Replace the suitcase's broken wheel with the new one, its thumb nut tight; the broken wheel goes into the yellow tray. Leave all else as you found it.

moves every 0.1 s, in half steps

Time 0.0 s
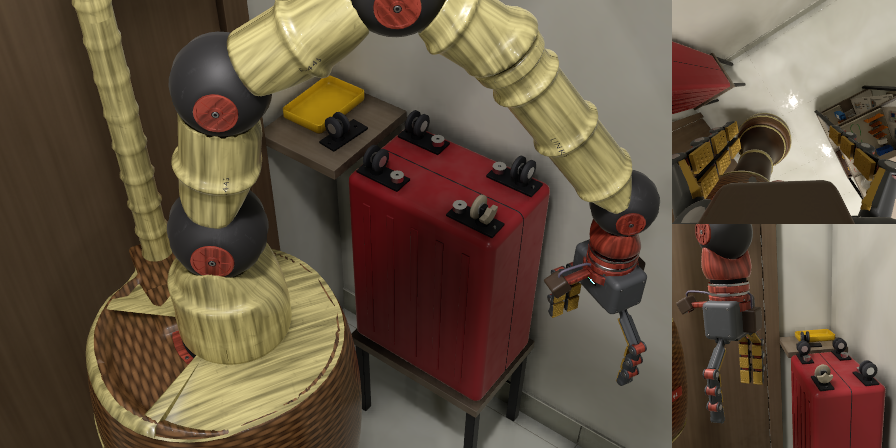C544 R583763453500600500541500409132e512616455

R497496501500500500460
R493496514500504500460
R485498535500512500460
R473500565500522500500
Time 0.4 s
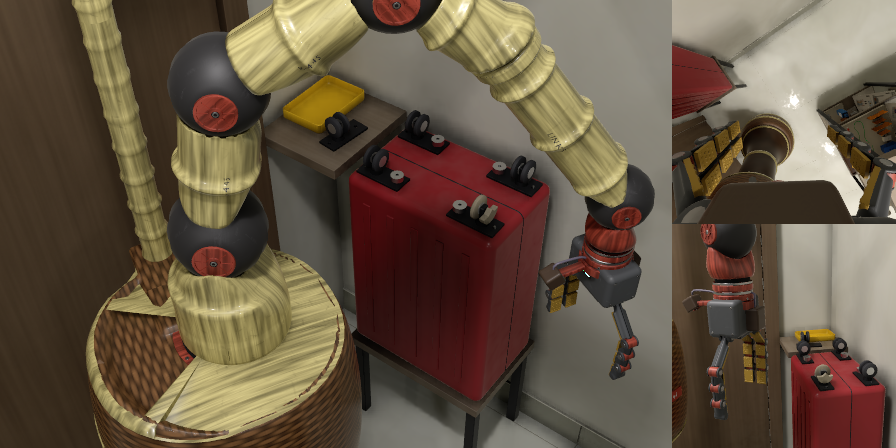C544 R581763458500600500536500407124e512616457

R464500589500530500460
R457500604500534500460
R455500607501536498460
R457500608503536499460
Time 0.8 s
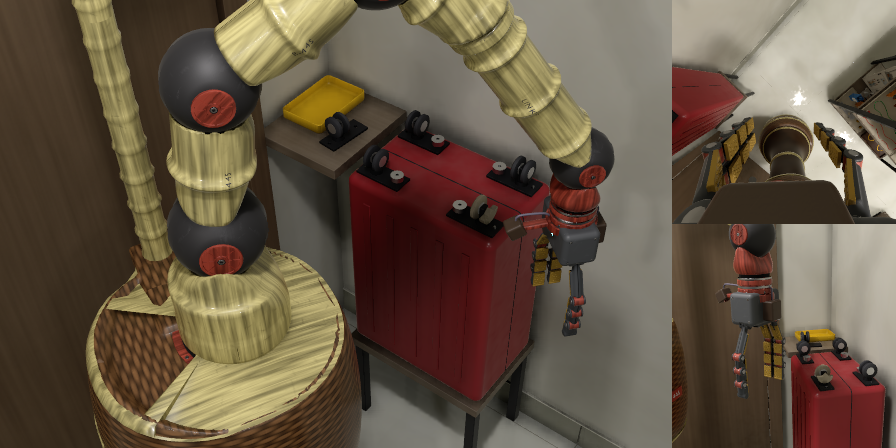C544 R575763475500600499516499401094e508614465

R456502605502536501460
R458502606502536501460
R458502606502536501463
R458500606503536499500
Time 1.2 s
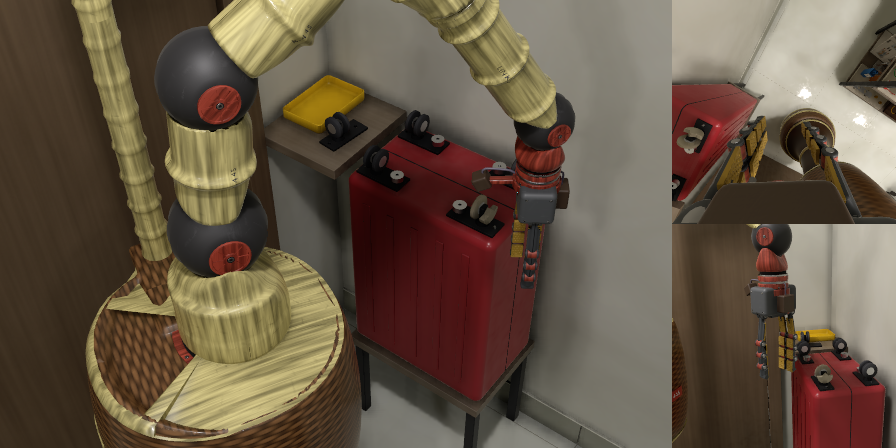C544 R565764500500600498487498401052e504614475

R458500606503536499500
R458502606504536502500
R458502606504536502500
R459500605504536502500
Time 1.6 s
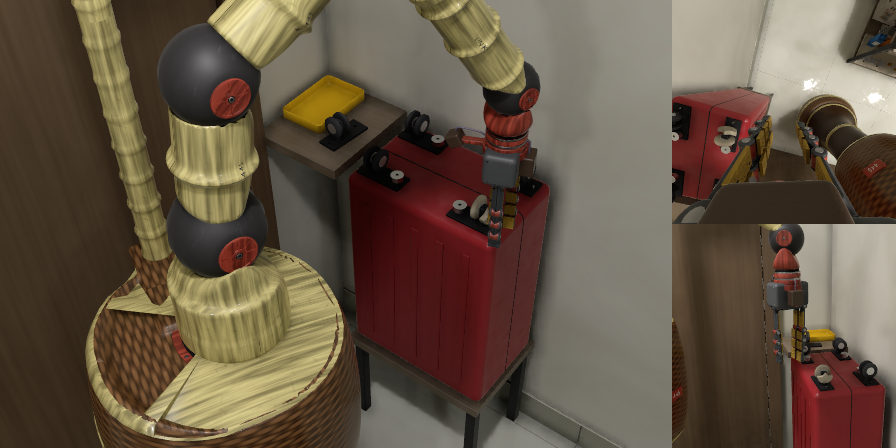C544 R557765521500600499463499407038e501615485

R459500605503536499500
R459500605502538501500
R459502605502538501500
R461502605504536502500
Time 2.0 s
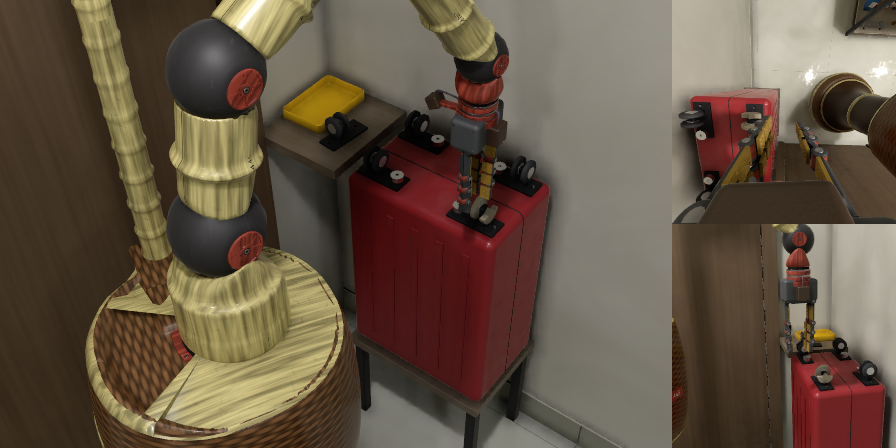C544 R549766543500600498440499420038e499617495

R461502605504534500500
R461506601502530501500
R463514591502522501500
R470518572502512501500
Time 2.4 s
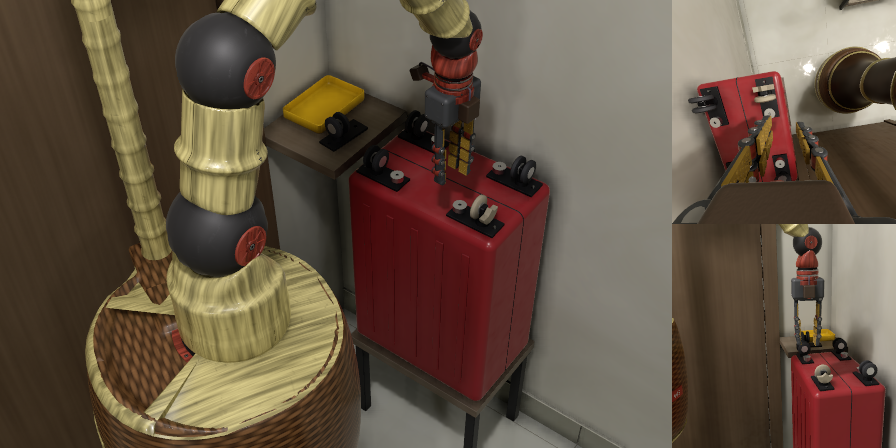C544 R541769563500600499427499432038e496621507

R480514550
R490506526
R496500509
hold
